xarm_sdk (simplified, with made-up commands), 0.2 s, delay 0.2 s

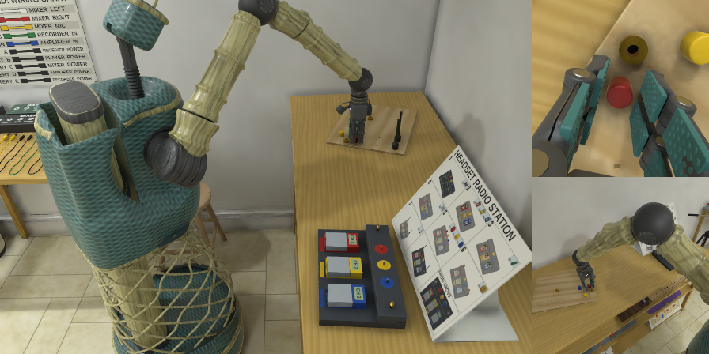R 789 -215 33, -1 0 -100, 59 81 -1, 31. Base. Camera -296 -1299 901, 43 70 -57, 83 -55 -5
arm.set_servo_cartesian([788.7, -215.1, 33.5, -179.6, -0.2, 143.7])
arm.set_gripper_position(232)
base.move(0.0, 0.0, 0.0)

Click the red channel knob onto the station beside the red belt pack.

arm.set_servo_cartesian([787.9, -215.3, 34.2, -179.8, 0.2, 143.7])
arm.set_gripper_position(53)
